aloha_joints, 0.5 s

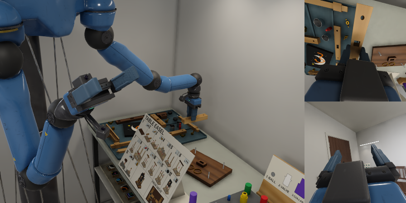R joints 8 10 144 0 -28 0, 528 -278 729, 80 -11 59, -14 -99 0, 94. L joints 71 42 43 0 -86 -12, 274 766 153, 0 -1 -100, 85 -53 0, 31. Torso joints 797. Base. Camera 892 -756 943, -46 80 -40, 86 51 3
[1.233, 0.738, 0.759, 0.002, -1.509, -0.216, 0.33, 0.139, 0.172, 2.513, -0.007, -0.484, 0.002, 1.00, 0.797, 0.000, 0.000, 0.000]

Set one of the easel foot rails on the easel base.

[1.130, 0.609, 0.966, 0.004, -1.578, -0.063, 0.00, 0.140, 0.175, 2.512, -0.005, -0.486, 0.001, 1.00, 0.797, 0.000, 0.000, 0.000]
